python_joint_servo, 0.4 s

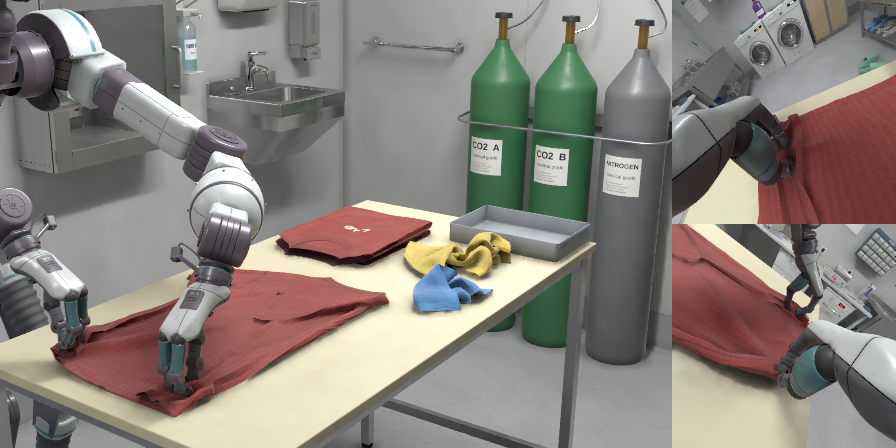R joints 99 67 -105 133 26 -65 84, 555 -229 46, 0 -1 -100, 100 2 0, 0, tips 22 54 151, 30 72 154, 5 68 153. L joints 91 8 -77 59 85 -53 -33, 823 -191 22, 0 -1 -100, -25 97 -1, 25, tips 22 -35 152, 30 -80 154, 6 -80 154. Torso joints 471. Base. Camera 1918 -1256 764, -56 77 -29, 81 59 0
right.servo_j([1.724, 1.164, -1.837, 2.326, 0.453, -1.138, 1.461])
right.gripper.move(0.000)
right.move_thumb(0.022, 0.054, 0.151)
right.move_index(0.030, 0.072, 0.154)
right.move_middle(0.005, 0.068, 0.153)
left.servo_j([1.581, 0.134, -1.349, 1.026, 1.486, -0.925, -0.581])
left.gripper.move(0.025)
left.move_thumb(0.022, -0.035, 0.152)
left.move_index(0.030, -0.080, 0.154)
left.move_middle(0.006, -0.080, 0.154)
torso.move(0.471)
base.move(0.000, 0.000, 0.000)

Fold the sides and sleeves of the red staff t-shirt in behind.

right.servo_j([1.705, 1.174, -1.837, 2.336, 0.434, -1.141, 1.484])
right.move_thumb(0.024, 0.071, 0.143)
right.move_index(0.029, 0.055, 0.147)
right.move_middle(0.006, 0.062, 0.150)
left.servo_j([1.579, 0.131, -1.351, 1.019, 1.484, -0.924, -0.585])
left.gripper.move(0.026)
left.move_thumb(0.022, -0.034, 0.153)
left.move_index(0.030, -0.081, 0.154)
